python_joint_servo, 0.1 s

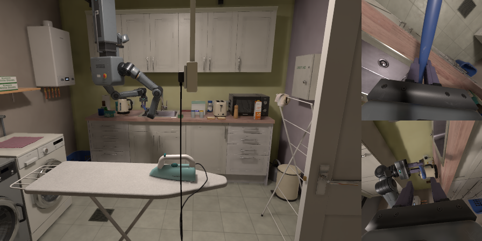R joints 44 39 -125 80 64 18 -25, 429 -95 1045, 57 82 4, 2 3 -100, 45. L joints 27 -7 -29 73 37 -102 48, 538 60 1053, 0 0 -100, -82 57 0, 18. Torso joints 672. Base. Camera -1384 -1777 1497, 81 54 -23, 55 -83 0
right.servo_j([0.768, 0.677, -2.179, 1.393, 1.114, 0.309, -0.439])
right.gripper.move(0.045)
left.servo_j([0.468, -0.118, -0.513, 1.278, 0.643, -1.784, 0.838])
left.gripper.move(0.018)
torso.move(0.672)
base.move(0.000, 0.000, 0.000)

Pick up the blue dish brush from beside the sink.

right.servo_j([0.739, 0.610, -2.130, 1.311, 1.111, 0.317, -0.414])
left.servo_j([0.469, -0.118, -0.513, 1.279, 0.643, -1.786, 0.838])
left.gripper.move(0.012)
